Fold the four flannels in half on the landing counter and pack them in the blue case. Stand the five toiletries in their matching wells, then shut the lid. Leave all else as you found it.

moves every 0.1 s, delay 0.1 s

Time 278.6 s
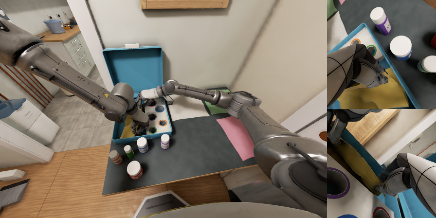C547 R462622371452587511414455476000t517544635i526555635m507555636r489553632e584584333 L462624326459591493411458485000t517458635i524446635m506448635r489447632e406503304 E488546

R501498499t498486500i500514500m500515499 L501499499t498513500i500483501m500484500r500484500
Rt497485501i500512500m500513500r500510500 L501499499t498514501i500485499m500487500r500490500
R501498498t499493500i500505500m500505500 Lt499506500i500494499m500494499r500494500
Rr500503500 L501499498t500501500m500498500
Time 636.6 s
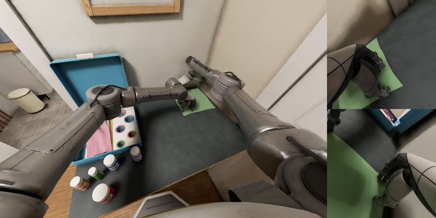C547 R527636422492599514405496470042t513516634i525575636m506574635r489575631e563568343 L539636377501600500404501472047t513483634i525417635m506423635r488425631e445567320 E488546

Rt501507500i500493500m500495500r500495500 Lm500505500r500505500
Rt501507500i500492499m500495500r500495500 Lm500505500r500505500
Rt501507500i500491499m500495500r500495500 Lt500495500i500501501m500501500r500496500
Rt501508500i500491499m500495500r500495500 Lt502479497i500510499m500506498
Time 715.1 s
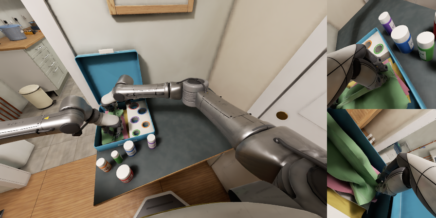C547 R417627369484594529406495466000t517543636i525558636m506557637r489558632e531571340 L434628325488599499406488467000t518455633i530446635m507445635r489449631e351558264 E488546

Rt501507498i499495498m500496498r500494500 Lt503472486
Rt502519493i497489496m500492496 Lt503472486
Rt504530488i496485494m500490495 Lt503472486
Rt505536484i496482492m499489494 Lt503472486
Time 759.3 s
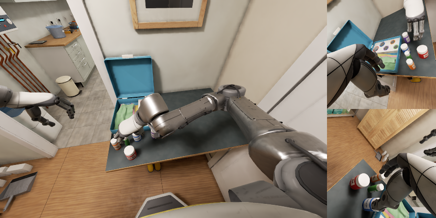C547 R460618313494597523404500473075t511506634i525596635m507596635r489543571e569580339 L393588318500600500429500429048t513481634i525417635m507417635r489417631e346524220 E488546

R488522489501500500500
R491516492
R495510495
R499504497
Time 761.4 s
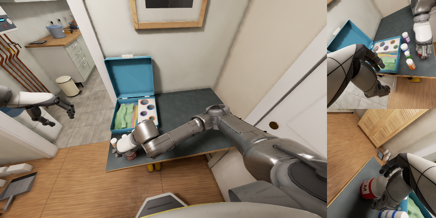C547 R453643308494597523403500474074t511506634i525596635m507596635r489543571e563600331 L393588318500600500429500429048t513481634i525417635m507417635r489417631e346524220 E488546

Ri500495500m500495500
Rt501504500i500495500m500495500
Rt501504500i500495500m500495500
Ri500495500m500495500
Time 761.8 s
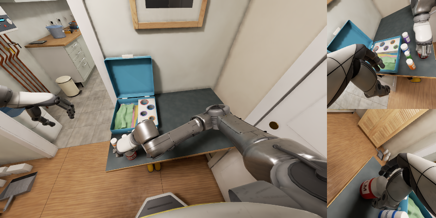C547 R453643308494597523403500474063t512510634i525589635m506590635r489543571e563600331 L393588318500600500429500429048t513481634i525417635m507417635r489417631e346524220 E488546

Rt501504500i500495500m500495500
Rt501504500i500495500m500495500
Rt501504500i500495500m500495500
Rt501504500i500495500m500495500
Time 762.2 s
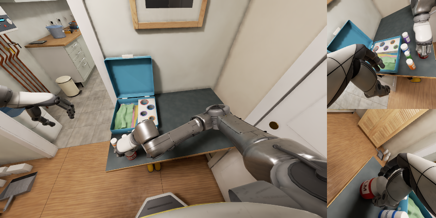C547 R453643308494597523403500474052t513515634i525583635m506583635r489543571e563600331 L393588318500600500429500429048t513481634i525417635m507417635r489417631e346524220 E488546

Rt501504500i500495500m501500500
Rt500499500i500495500m500501500
Rt500504500i500499500m500497500
Rt501513498i500495499m500493498r500501498
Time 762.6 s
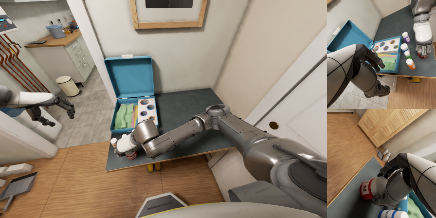C547 R453643308493597523403500474048t513516634i525579636m507582636r489543571e563600331 L393588318500600500429500429048t513481634i525417635m507417635r489417631e346524220 E488546

Rt502522496i499492498m500490497r500500497
Rt502523496i499491498m500490497r500500497
Rt502523496i499489498m499488497r500500497
Rt502523496r500500497
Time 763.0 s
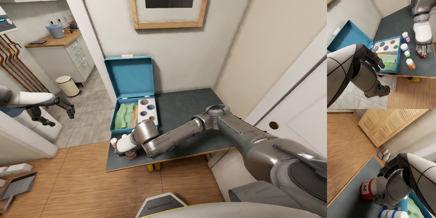C547 R453643308494597523403500474044t513519634i526578635m507580635r489543568e563600331 L393588318500600500429500429048t513481634i525417635m507417635r489417631e346524220 E488546

Rt502522496r500500497
Rt502523496m500488497r500501497
Rt502523496r500501497
Rt502523496r500501497
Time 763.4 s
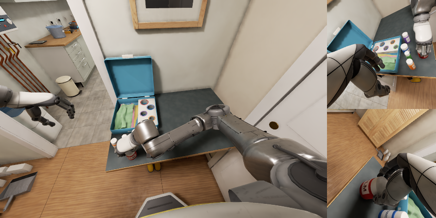C547 R453643308494597523403500474044t513519634i526578635m507580635r489544564e563600331 L393588318500600500429500429048t513481634i525417635m507417635r489417631e346524220 E488546

Rt502523496r500501497
Rt502523495
Rt502523495r500501499
R501497499t502523495r500501499
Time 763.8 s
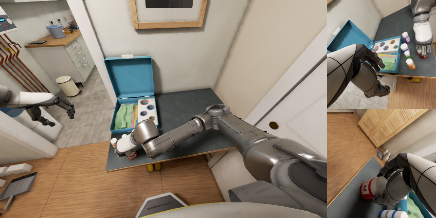C547 R453643308494597523403500474044t513519634i526578635m507580636r489545561e563600331 L393588318500600500429500429048t513481634i525417635m507417635r489417631e346524220 E488546

R501492499t502523495
R501484499t502522495
R501477499t502522495
R501470500t502522495
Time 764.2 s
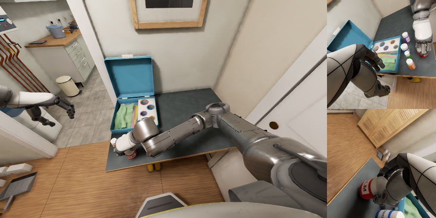C547 R453638308494597523403500474044t513519634i526578635m507580636r489546560e563598332 L393588318500600500429500429048t513481634i525417635m507417635r489417631e346524220 E488546

R502465501t502522495
R502462505t502522495
R503463510t502522496e501465514
R504471515t502522496
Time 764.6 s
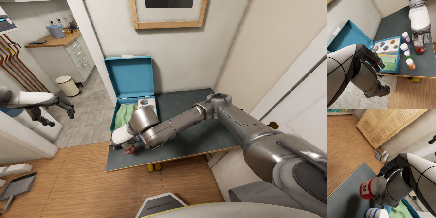C547 R453623310493597523403500474044t513519634i526578635m507580636r489546560e561588337 L393588318500600500429500429048t513481634i525417635m507417635r489417631e346524220 E488546

R504483517t502522496
R504492520t502522496
R503496522500501500500t502523496
R504498525t502523496
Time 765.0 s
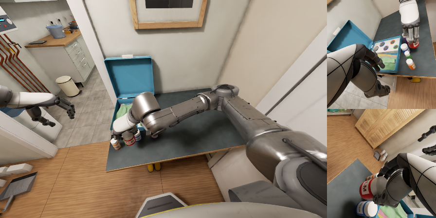C547 R454617318494597523403500474044t513519634i526578635m507580636r489546560e564578340 L393589318500600500429500429048t513481634i525417635m507417635r489417631e346524220 E488546

R504498528500501500500t502523495
R503497530t502523495
R503497532501501501500t502523495
R504498534501502501500t502523495
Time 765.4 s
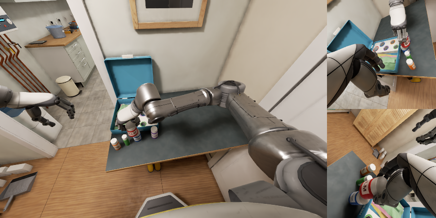C547 R455616331494597523403500475044t513519634i526578635m507580636r489546560e568574341 L393589318500600500429500429048t513481634i525417635m507417635r489417631e346524220 E488546

R504498536t502523495
R503498537500501500500t502523495
R503498538t502523495
R504498539501501500500t502523495
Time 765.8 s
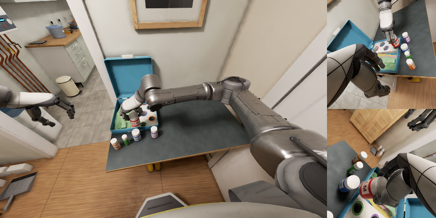C547 R456616348494597523403499477044t513519634i526578635m507580636r489546560e571570341 L393588318500600500429500429048t513481634i525417635m507417635r489417631e346524220 E488546

R504498540501502500500t502523495
R503498540t502523495
R503498540t502523495
R503498539501501500500t502523495
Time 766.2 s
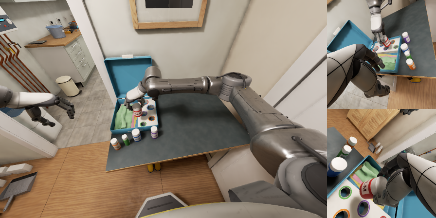C547 R457616366495597523402500479044t513519634i526578635m507580636r489546560e570566342 L393588318500600500429500429048t513481634i525417635m507417635r489417631e346524220 E488546

R503498538t502523495
R503498537500501500500t502523495
R503498537500502500500t502523495
R504498535t502523495i498489497
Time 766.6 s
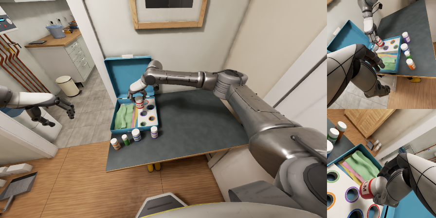C547 R458616383495597523402500480044t513519634i526578635m507580636r489546560e566564343 L393588318500600500429500429048t513481634i525417635m507417635r489417631e346524220 E488546

R503498533501501500500t502523495
R503499532t502523495
R503502530501501500500t502523496
R503509529t502523496i499489498
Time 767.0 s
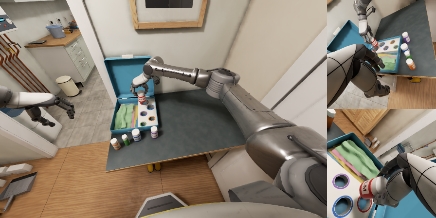C547 R459616398495597523402500481044t513519634i525578635m507580636r489546560e558564343 L393588318500600500429500429048t513481634i525417635m507417635r489417631e346524220 E488546

R503518528t502523495
R502523521t502523495
R502524511t502523495e480509498
R501521504t502523495
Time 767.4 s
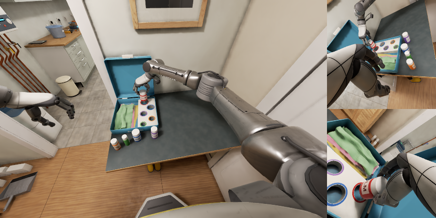C547 R460625409495597523402500482044t513519634i526578635m507580636r489546560e548567343 L393589318500600500429500429048t513481634i525417635m507417635r489417631e346524219 E488546

R501515501t502523495
R501509499t502523495
Rt502523495
Rt502523495
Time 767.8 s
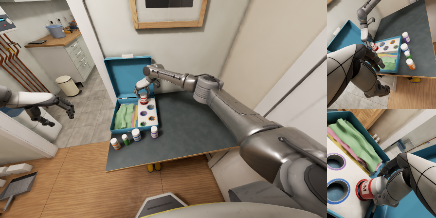C547 R459631410495597524402500482044t513519634i526578635m507580636r489546560e545570342 L393588318500600500429500429048t513481634i525417635m507417635r489417631e346524219 E488546

Rt501523495
Rt501523495
R501499498t501523495
R500501498t501523495
R500502498t501523495
R501503498t501523495
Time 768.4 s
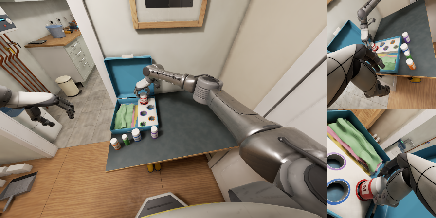C547 R459632410496597524402500482044t513519634i526578635m507580636r489546560e545570342 L393588318500600500429500429048t513481634i525417635m507417635r489417631e346524219 E488546

R501504498t501523495
R501504498t501523495
R501504498t501523495
R502504498t501523495
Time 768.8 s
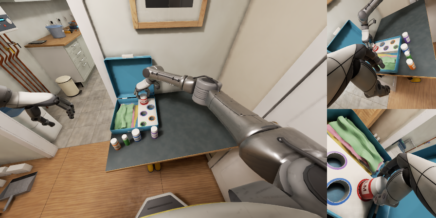C547 R459634410496597524402500482044t513519634i526578635m507580636r489546560e544572342 L394588318500600500429500429048t513481634i525417635m507417635r489417631e346524220 E488546

R502504498t501523495
R501504498t501523495
R501503499t501523495
R502503499t501523495
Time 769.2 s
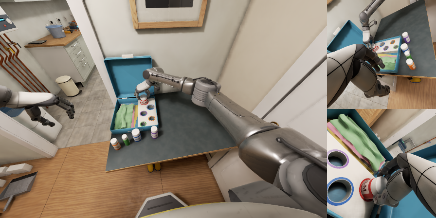C547 R459637410496597524402500482044t513519634i526578635m507580636r489546560e543573341 L394588318500600500429500429048t513481634i525417635m507417635r489417631e346524219 E488546

R502504498t501523495
R501504498t501523495
R501503498t501523495
R501503498t501523495
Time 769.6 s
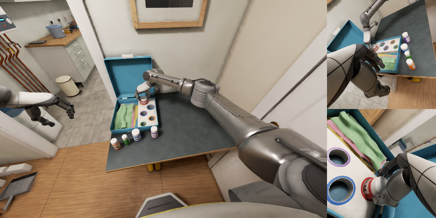C547 R459639410496597524402500482044t513519634i526578635m507580636r489546560e543574341 L394588318500600500429500429048t513481634i525417635m507417635r489417631e346524219 E488546

R501503498t501523495
R502502498t501523495
R502501499t501523495
R502502499t501523495
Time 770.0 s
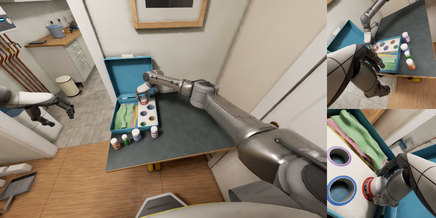C547 R459641410495597524402500482044t513519634i526578635m507580636r489546560e542575341 L394588318500600500429500429048t513481634i525417635m507417635r489417631e346524220 E488546

Rt501523495
Rt501523496
Rt501523496
R502499499t501523496
Rt501523496
Rt501523495
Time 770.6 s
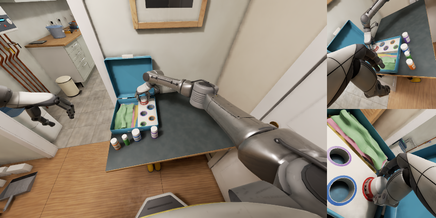C547 R459641410495597524402500482044t513518634i526578635m507580636r489546560e542575341 L393588318500600500429500429048t513481634i525417635m507417635r489417631e346524220 E488546

Rt501523495
Rt501523495
Rt501523495
Rt501514498i499493499m500493498
Rt500502500i500499500m500499500
Rt500499500i500501500m500501500
hold
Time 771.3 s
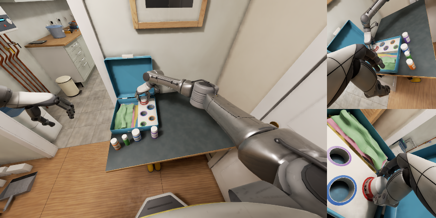C547 R459641410495597524402500482045t513518634i526579635m507580636r489546560e542575341 L393588318500600500429500429048t513481634i525417635m507417635r489417631e346524220 E488546

Rt500500499i500501500m500501500
Rt500499500i500501500m500501500
R501499498t499496500i500504500m500504500
R501499498t499493500i500509500m500508500r500498504
Rt499493500i500510500m500509500r500497507
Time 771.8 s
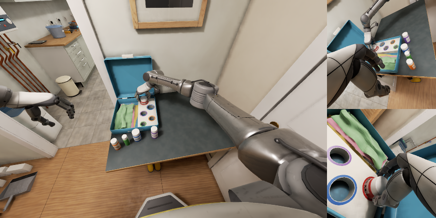C547 R459641410496597524402500482051t513515634i526581635m507583636r489546560e542575340 L394588318500600500429500429048t513481634i525417635m507417635r489417631e346524220 E488546

Rt500497500r500497507
Rr500499506
Rr500500504
Rr500501503
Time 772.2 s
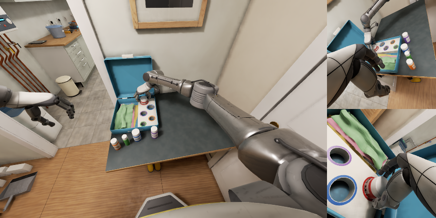C547 R459641410496597524402500482066t512509634i526591635m507592636r489543568e542575340 L394588318500600500429500429048t513481634i525417635m507417635r489417631e346524220 E488546

hold
Rr500500501
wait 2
R502491498
R502482498
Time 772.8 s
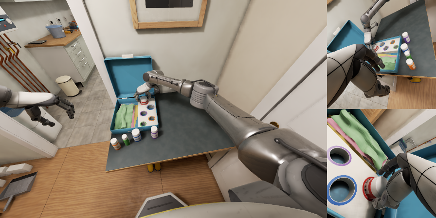C547 R459641410496597524402500482066t512510634i526591635m507592636r489543571e542575340 L394588318500600500429500429048t513481634i525417635m507417635r489417631e346524220 E488546

R502475496
R502471493
R502472486499503500500
R502476475498505500500
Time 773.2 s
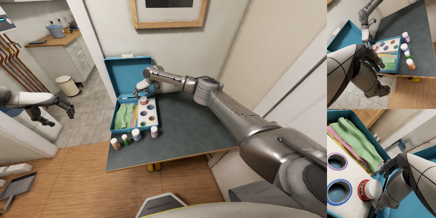C547 R459631409496597524402500482066t512510634i526591635m507592636r489543571e547571342 L394588318500600500429500429048t513481634i525417635m507417635r489417631e346524220 E488546

R502480463498506500500e531490502
R502483453498507500500
R501488450498507500500
R500494451498507500500
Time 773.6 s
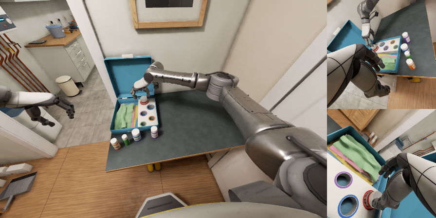C547 R459622394498597522400500491066t512510634i526591635m507592636r489543571e561567343 L393588318500600500429500429048t513481634i525417635m507417635r489417631e346524219 E488546

R500498453497508501500
R499500454497508501500
R499501454497509500500
R498501453496509500500
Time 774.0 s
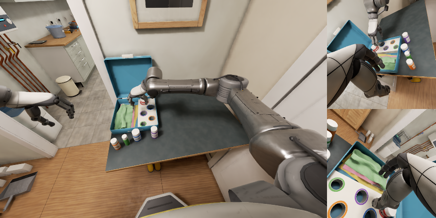C547 R459621374500598520400500503066t512510634i526591635m507592636r489543571e569569341 L393588318500600500429500429048t513481634i525417635m507417635r489417631e346524220 E488546

R498501453496509501500
R498502455497510501500
R499503457497510500500
R499505459497509500500
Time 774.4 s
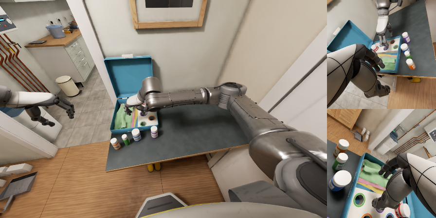C547 R458622353502599515402499518066t512510634i526591635m507592636r489543571e570577339 L393588318500600500429500429048t513481634i525417635m507417635r489417631e346524220 E488546

R499507465497508500500
R501510472498507500500
R501512479498505500500
R501511486499503500500
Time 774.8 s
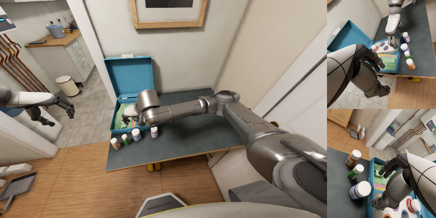C547 R457625338503599511405500531066t512510634i526591635m507592636r489543571e567586337 L393588318500600500429500429048t513481634i525417635m507417635r489417631e346524220 E488546

R501506493
R501501498
hold
hold
hold
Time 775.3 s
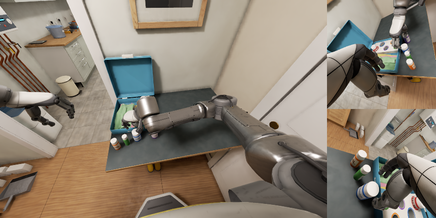C547 R457628334504599510406500533066t512510634i526591635m507592636r489543571e566589336 L393588318500600500429500429048t513481634i525417635m507417635r489417631e346524220 E488546

hold
R501502499
R501505499
R501508499
R501511499
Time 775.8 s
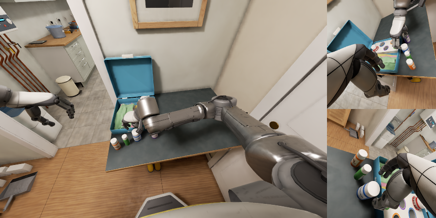C547 R457630335504599510406500533066t512510634i526591635m507592636r489543571e566590335 L393588318500600500429500429048t513481634i525417635m507417635r489417631e346524220 E488546

R501514499
R501515499e501507496
R501514500e501506497
R501513500e500506497
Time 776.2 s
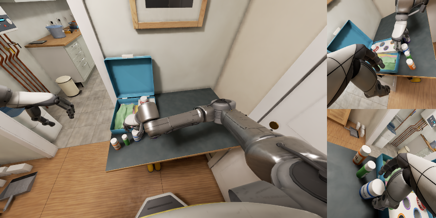C547 R457636335504599510406500533066t512510634i526591635m507592636r489543571e567594334 L393588318500600500429500429048t513481634i525417635m507417635r489417631e346524220 E488546

R500509499
R500505499
hold
hold
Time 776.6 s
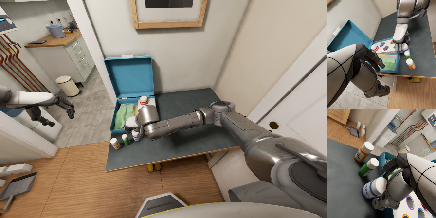C547 R457640335504599510406500533066t512510634i526591635m507592636r489543571e567596333 L393588318500600500429500429048t513481634i525417635m507417635r489417631e346524220 E488546

hold
Rt501503500i500497500m500496500
Rt501505500i500495500m500495500
Rt501505500i500495500m500495500
Rt501504500i500495500m500494500
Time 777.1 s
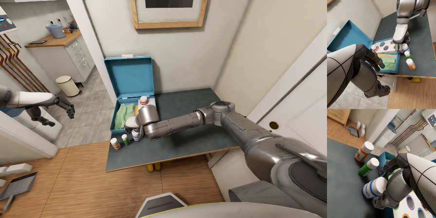C547 R457640335504599510406500533058t512513634i526588635m507588636r489543571e567596333 L393588318500600500429500429048t513481634i525417635m507417635r489417631e346524220 E488546

Rt501504500i500495500m500494500
Rt501504500i500495500m500494500
R501500499t501504500i500495500m500494500
Rt501504500i500495500m500494500
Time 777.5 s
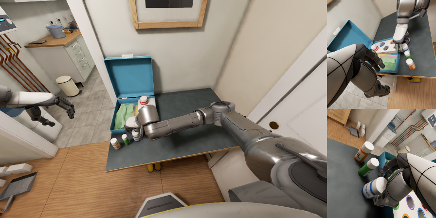C547 R457640335504599510406500533047t513518634i526581636m507580636r489543571e567596333 L393588318500600500429500429048t513481634i525417635m507417635r489417631e346524220 E488546

Rt501504500i500495500m500494499
Rt500499500i500495500m500500499
Ri500495500
Ri500494500
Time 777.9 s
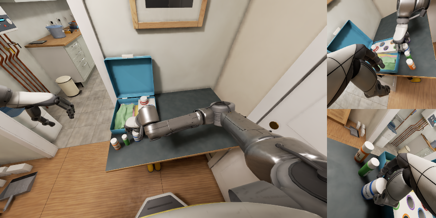C547 R457640335504599510406500533041t513519634i526575636m507578635r489543571e567596332 L393588318500600500429500429048t513481634i525417635m507417635r489417631e346524220 E488546

Rt500504500i499498500m500498500
Rt501513499i499496499m500495499r500500498
Rt502521496i499493497m500491497r500500497
Rt501516497i499493498m500494498r500500497
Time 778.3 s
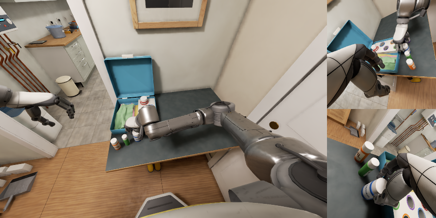C547 R457640335504599510406500533038t514521634i526574636m507576635r489543570e567596332 L393588318500600500429500429048t513481634i525417635m507417635r489417631e346524220 E488546

Rt501516497i499490498m500492498r500500497
Rt501515497r500500497
Rt501515497r500500497
Rt501515497r500501497
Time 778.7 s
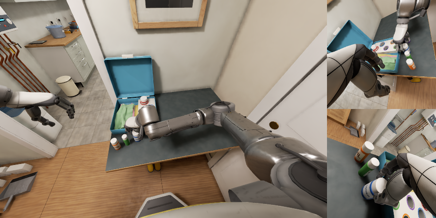C547 R457640335504599510406500533037t514521634i526573636m507576635r489543566e567596332 L393588318500600500429500429048t513481634i525417635m507417635r489417631e346524220 E488546

Rt501516497r500501497
R501496499t501516497i499492498r500501497
R502491499t501516497r500501497
R501485500t501516497
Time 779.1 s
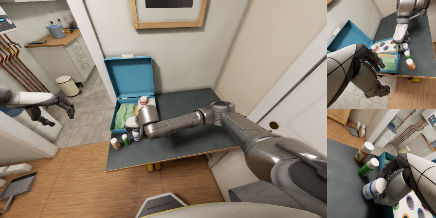C547 R457640334504599510406500533037t514521634i526573636m507576635r489545562e567596333 L393588318500600500429500429048t513481634i525417635m507417635r489417631e346524220 E488546

R501479500t501516497r500501499
R501473500t501517497i498491498m499492498r500501499
R502468502499499500500t501519496i498490497m499491497
R503466506499498500500t501522495i498489497m499490497
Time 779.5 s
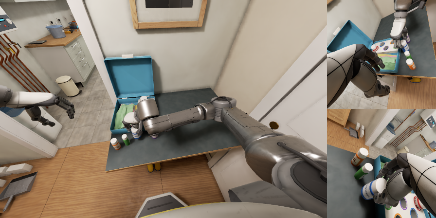C547 R457630335504599510406500533037t514521634i526573636m507575635r489546560e566591335 L393588318500600500429500429048t513481634i525417635m507417635r489417631e346524220 E488546

R504470511500498500500t501523495
R505480515500497500500t501523495
R506491518500496500500t501523495
R507497522500495500500t501522495m500490497
